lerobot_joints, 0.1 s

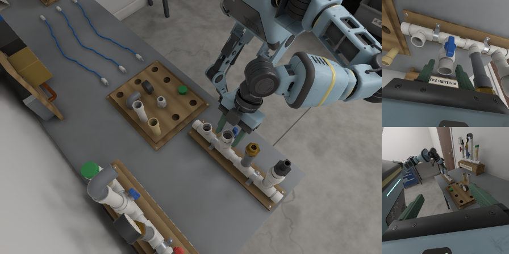R joints 53 42 17 127 -62 82 -22, 392 -231 1148, 20 96 -18, 98 -21 -1, 110. L joints 121 77 -84 116 -104 79 -134, 515 409 993, 44 5 -90, -10 99 0, 52. Torso joints 396. Base. Camera 754 592 1637, -24 -38 -89, -79 61 -5
{"right_j1.pos": 53.3, "right_j2.pos": 41.6, "right_j3.pos": 17.0, "right_j4.pos": 126.8, "right_j5.pos": -62.4, "right_j6.pos": 81.7, "right_j7.pos": -21.9, "right_grip.pos": 100, "left_j1.pos": 120.9, "left_j2.pos": 76.8, "left_j3.pos": -84.3, "left_j4.pos": 115.9, "left_j5.pos": -104.0, "left_j6.pos": 79.3, "left_j7.pos": -134.2, "left_grip.pos": 47, "t1.pos": 396.4, "forward.pos": 0.0, "left.pos": 0.0, "turn_left.pos": 0.0}

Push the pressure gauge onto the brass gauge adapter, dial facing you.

{"right_j1.pos": 53.3, "right_j2.pos": 41.6, "right_j3.pos": 17.0, "right_j4.pos": 126.8, "right_j5.pos": -62.4, "right_j6.pos": 81.7, "right_j7.pos": -21.9, "right_grip.pos": 100, "left_j1.pos": 121.0, "left_j2.pos": 76.8, "left_j3.pos": -84.2, "left_j4.pos": 115.9, "left_j5.pos": -103.9, "left_j6.pos": 79.4, "left_j7.pos": -134.2, "left_grip.pos": 47, "t1.pos": 396.4, "forward.pos": -0.1, "left.pos": 0.2, "turn_left.pos": 0.0}
